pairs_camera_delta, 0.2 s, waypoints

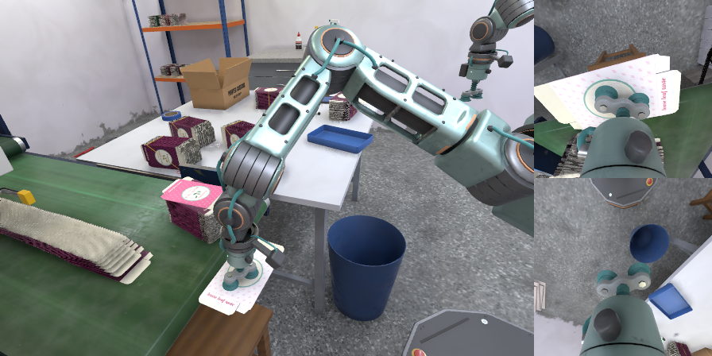R 619 -241 926, 8 86 51, -93 25 -28, 40. L -54 206 620, -3 84 54, -81 30 -50, 0. Camera 1343, -8 -86 -51

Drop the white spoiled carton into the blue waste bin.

R: position x=-1 y=+0 z=+0 | L: position x=+44 y=+14 z=+31 rotation rx=+0.2 ry=+0.1 rz=+0.4
